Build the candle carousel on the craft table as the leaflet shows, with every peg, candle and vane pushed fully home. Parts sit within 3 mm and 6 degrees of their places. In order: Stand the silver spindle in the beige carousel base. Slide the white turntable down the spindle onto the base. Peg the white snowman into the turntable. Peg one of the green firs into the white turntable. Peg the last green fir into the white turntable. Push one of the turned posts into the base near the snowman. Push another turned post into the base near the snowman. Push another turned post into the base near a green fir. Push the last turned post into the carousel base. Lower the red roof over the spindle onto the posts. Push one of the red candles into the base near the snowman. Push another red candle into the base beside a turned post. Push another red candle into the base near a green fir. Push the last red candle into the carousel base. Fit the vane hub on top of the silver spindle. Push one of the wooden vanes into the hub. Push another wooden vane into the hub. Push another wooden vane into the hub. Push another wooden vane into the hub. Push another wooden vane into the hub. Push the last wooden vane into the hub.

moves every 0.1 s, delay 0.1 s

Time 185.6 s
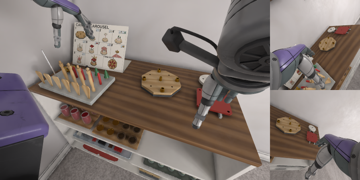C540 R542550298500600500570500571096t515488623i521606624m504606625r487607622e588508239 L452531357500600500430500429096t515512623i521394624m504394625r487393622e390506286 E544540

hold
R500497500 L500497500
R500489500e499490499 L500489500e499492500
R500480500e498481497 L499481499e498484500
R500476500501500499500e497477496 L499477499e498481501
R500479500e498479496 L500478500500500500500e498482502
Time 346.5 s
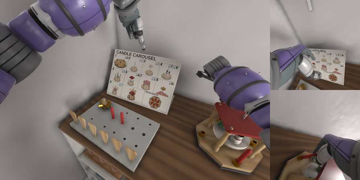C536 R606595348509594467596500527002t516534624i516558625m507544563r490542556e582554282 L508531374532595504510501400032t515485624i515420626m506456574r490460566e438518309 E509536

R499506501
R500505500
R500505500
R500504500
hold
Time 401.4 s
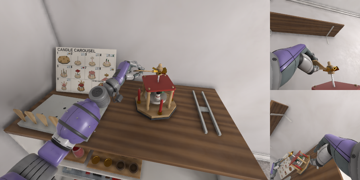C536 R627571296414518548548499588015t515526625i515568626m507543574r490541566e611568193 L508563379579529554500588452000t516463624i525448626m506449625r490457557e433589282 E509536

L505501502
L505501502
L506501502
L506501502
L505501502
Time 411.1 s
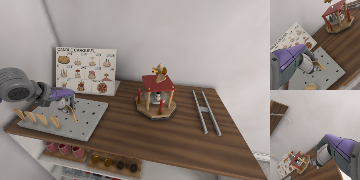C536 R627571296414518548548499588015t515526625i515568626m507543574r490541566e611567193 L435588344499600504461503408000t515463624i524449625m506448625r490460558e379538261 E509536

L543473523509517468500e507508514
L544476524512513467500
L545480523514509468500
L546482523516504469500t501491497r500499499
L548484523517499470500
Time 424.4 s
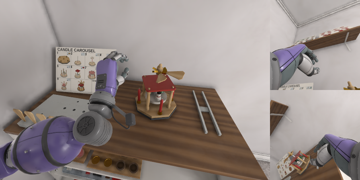C536 R627571296414518548548499588015t515526625i515568626m507543574r490541566e611567193 L489541346542519589520593470018t515469624i524436625m506436625r490460566e403574277 E509536

L447507496491517518500t500501500i500501500m500499500r500500501
L446510498488515520500r500500501
L448513499486512522500t500503501i500499501m500498501
L452516500483509522500
L454517500481506522500
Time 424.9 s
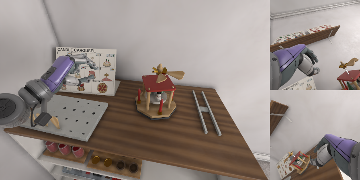C536 R627571296414518548548499588015t515526625i515568626m507543574r490541566e611567193 L462547343555549568477586455019t515470624i524436625m506436625r490460566e375531252 E509536

L451522501479500523500
L449529501476495525500
L451535501474492525500e503483500
L454538502476488524500e502497509
L455543503478483522500e500511514
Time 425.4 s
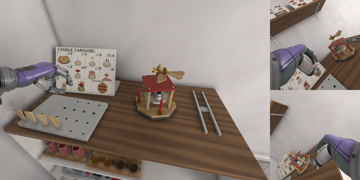C536 R627571296414518548548499588015t515526625i515568626m507543574r490541566e611567193 L436562343524589539448545427019t515470624i523436626m506436625r490460566e375515244 E509536

L459547503481480519500
L468548503485481516500
L475547502488483513500
L485540501492487509500
L494529500495492505500
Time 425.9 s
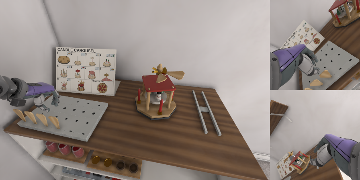C536 R627571296414518548548499588015t515526625i515568626m507543574r490541566e611567193 L414587344484598508469503405019t515470624i523436626m506436625r490460566e375531253 E509536

L499520500
L500513500
L500507500500500501500
hold
hold
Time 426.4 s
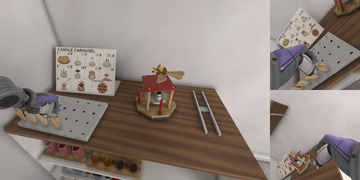C536 R627571296414518548548499588015t515526625i515568626m507543574r490541566e611567193 L411597344479598502476497403019t515470624i523436626m506436625r490460566e377541255 E509536

hold
hold
L500508499
L499516498
L498519498
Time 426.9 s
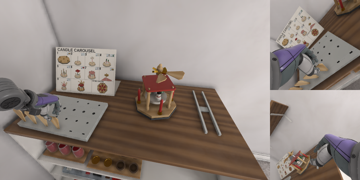C536 R627571296414518548548499588015t515526625i515568626m507543574r490541566e611567193 L411599343479598502476497403019t515470624i523436626m506436625r490460566e377542255 E509536

L498516500
L499514500
L499512500t500497500i500503500m500503500
L499508500t500494500i500505500m500505500
Li500505500m500506500
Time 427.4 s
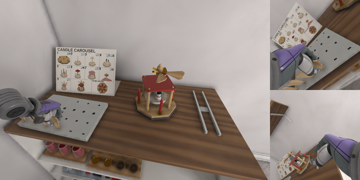C536 R627571296414518548548499588015t515526625i515568626m507543574r490541566e611567193 L410607343479598502476497403016t515469624i523437626m506437626r490460566e377545255 E509536

Lt500495500i500506500m500506500
L500500500t500495500i500506500m500506500
Lt500495500i500506500m500506500
Lt500495500i500506500m500505500
Lt500497499i500502499m500502499
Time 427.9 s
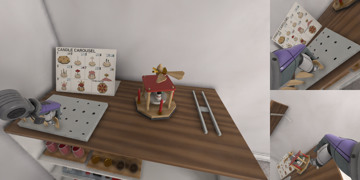C536 R627571296414518548548499588015t515526625i515568626m507543574r490541566e611567193 L410607343479598502476497403002t515462625i524445626m507446626r490460566e377545255 E509536

Lt500492497i499503498m499503498r500500497
Li499503497
Lt501488497i500503499m500506498r500500497
L500499500i499504498m500506498r500500497
L500492500
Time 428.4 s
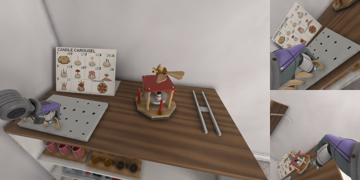C536 R627571296414518548548499588015t515526625i515568626m507543574r490541566e611567193 L410607343479598502476497403000t515461625i524446626m507447626r490460563e377545255 E509536

L501484500i498506498r500500497
L505479502501501499500
L510478504502503497500r500499497
L524477509505506494500
L538477514508509491500
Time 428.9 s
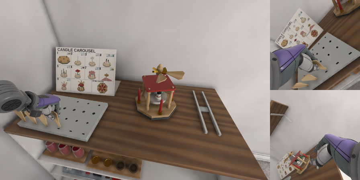C536 R627571296414518548548499588015t515526625i515568626m507543574r490541566e611567193 L414598344482598505473500404000t515461625i524447626m507447626r490459559e377542255 E509536

L546478517512512487500i499506498r500499499
L551476518515515483500
L552477517517516480500
L552478518519516478500
L551480518520515476500
